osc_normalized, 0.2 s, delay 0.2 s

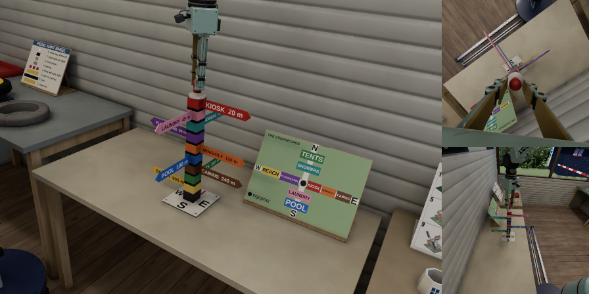R 545 -684 495, 0 0 -100, 67 74 0, 46. Camera -446 -1371 839, 78 45 -44, 53 -84 8

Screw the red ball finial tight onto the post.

[0.000, 0.000, 0.000, 0.000, 0.000, 0.477, 0.48]
